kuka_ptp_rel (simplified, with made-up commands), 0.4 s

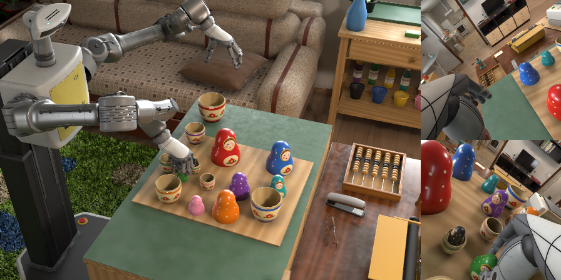R joints 106 34 -105 111 -118 71 -62, 541 -17 61, 0 0 -100, 99 -17 0, 13, tips 15 30 134, 16 70 135, 7 47 76, -11 43 68. L joints 53 72 -16 126 73 -101 54, 582 342 315, 0 0 -100, -100 0 0, 104, tips 9 10 133, 25 -112 135, 6 -113 135, -11 -113 131. Torso joints 692. Base. Camera 1060 -1347 1297, -23 76 -61, 96 29 -1

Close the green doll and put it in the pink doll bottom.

R: PTP_REL {A1 4.80, A2 0.64, A3 3.83, A4 -3.51, A5 7.92, A6 1.18, A7 -6.42}
R: GRIP(0.0)
R: SET_middle({middle_x 0.2, middle_y 0.2, middle_z -4.4})
R: SET_ring({ring_x 0.0, ring_y 1.0, ring_z -4.0})
L: PTP_REL {A1 -0.03, A2 -0.04, A3 -0.05, A4 -0.16, A5 -0.06, A6 0.07, A7 -0.13}
